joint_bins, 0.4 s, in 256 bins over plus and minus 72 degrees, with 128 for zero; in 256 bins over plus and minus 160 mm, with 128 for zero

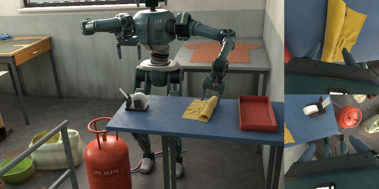R joints 100 20 -83 98 -79 99 -100, 415 -31 268, 0 0 -100, 0 -100 0, 110. L joints 79 63 -92 70 102 -78 -3, 489 442 64, -3 -21 -98, -11 -97 21, 72. Torso joints 433. Base. Camera 1978 623 769, -86 -33 -40, -33 94 -7

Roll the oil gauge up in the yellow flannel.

128 128 128 128 128 128 128 255 113 116 138 89 160 115 95 166 128 128 128 128
